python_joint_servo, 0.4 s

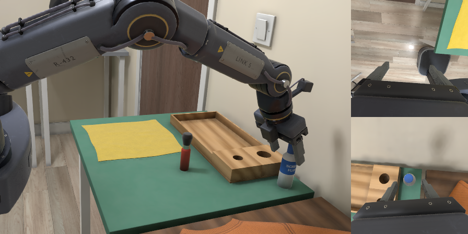R joints 13 59 14 56 -33 38 -3, 739 -261 95, 49 9 -87, 18 -98 0, 66. L joints 31 1 -3 115 -20 54 -23, 300 418 180, 0 0 -100, 0 -100 0, 110. Torso joints 499. Base. Camera 174 -848 455, 39 85 -36, 92 -38 8
right.servo_j([0.228, 1.034, 0.245, 0.979, -0.583, 0.657, -0.050])
right.gripper.move(0.066)
left.servo_j([0.536, 0.017, -0.050, 2.011, -0.358, 0.946, -0.399])
left.gripper.move(0.110)
torso.move(0.499)
base.move(0.000, 0.000, 0.000)

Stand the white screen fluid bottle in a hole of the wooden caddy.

right.servo_j([0.224, 1.163, 0.242, 0.844, -0.581, 0.651, -0.081])
base.move(0.000, 0.000, 0.001)
